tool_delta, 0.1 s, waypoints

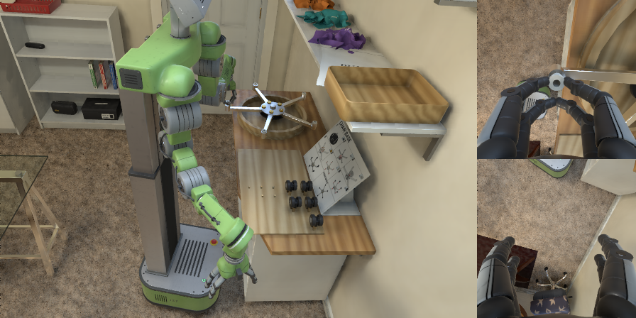R 47 1003 556, 0 100 0, 93 0 37, 126, tips 18 -74 147, 18 74 147, -18 74 147, -18 -74 147. L 12 1077 1771, 6 100 -4, 99 -6 12, 18, tips 19 17 146, 18 -17 146, -18 -6 143, -18 5 143. Base. Camera 1978, 5 65 76, 100 -7 0

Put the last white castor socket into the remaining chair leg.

R502501500499500499500 L500504502514507500486t500480491i500528487m500517490r500483490 B499500500
